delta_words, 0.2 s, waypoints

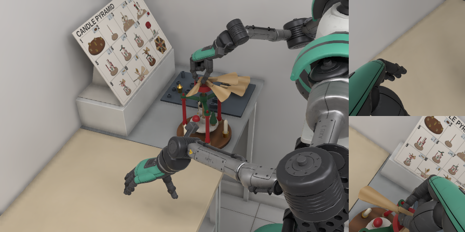R 43 800 1196, -8 100 -1, -90 -7 43, 0, tips 15 37 124, 16 57 125, 7 45 63, -10 43 56, -22 42 51. L -102 848 754, 1 100 0, 94 -1 -35, 96, tips 15 12 123, 21 -106 124, 4 -106 125, -13 -107 122, -28 -104 102. Base. Camera 1075, -3 62 78, 100 6 0

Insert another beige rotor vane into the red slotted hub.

R down 7 tipaway 0t501512495i502488495m500500500r500500500l500500500 L right 0
